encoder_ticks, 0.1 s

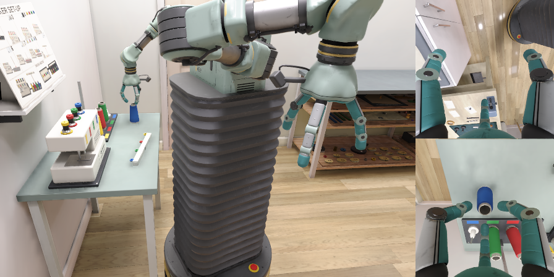R joints 37 102 -79 101 108 -56 -27, 225 -617 130, 0 0 -100, 77 64 0, 53, tips 0 -34 146, 30 18 147, -30 18 147. L joints 107 24 64 110 24 127 86, 163 586 446, 0 0 -100, 0 -100 0, 142, tips 0 82 147, 71 -41 147, -71 -41 147. Torso joints 406. Base. Camera 577 925 698, -42 -78 -46, -89 46 3
2471,3210,1149,3193,3282,1411,1741,53,0,-34,146,30,18,147,-30,18,147,3263,2319,2780,3296,2317,3495,3022,142,0,82,147,71,-41,147,-71,-41,147,406,0,0,2048

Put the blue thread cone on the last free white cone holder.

2465,3192,1138,3177,3271,1430,1736,53,0,-35,146,30,18,146,-30,18,147,3263,2319,2780,3296,2317,3495,3022,142,0,82,147,71,-41,147,-71,-41,147,406,0,0,2048
